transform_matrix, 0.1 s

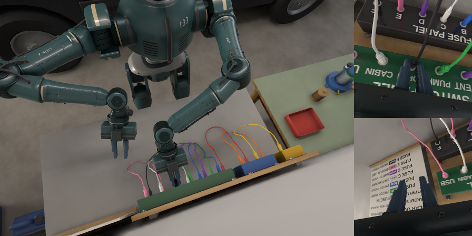R 445 -269 1060, 67 -24 -71, 31 95 -2, 25. L 591 -106 1016, 72 1 -70, 0 100 2, 11. Base. Camera 639 -159 1760, -36 17 -92, 31 95 5
right matrix: -0.677 0.314 0.666 0.445 0.205 0.949 -0.239 -0.269 -0.707 -0.025 -0.707 1.060; gripper: 0.025
left matrix: -0.699 0.004 0.715 0.591 0.017 1.000 0.011 -0.106 -0.715 0.020 -0.699 1.016; gripper: 0.011
base: 0.000 0.000 0.000

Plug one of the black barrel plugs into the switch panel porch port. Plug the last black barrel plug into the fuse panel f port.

right gripper: 0.039
left matrix: -0.699 0.005 0.715 0.591 0.017 1.000 0.010 -0.106 -0.715 0.019 -0.699 1.016; gripper: 0.039
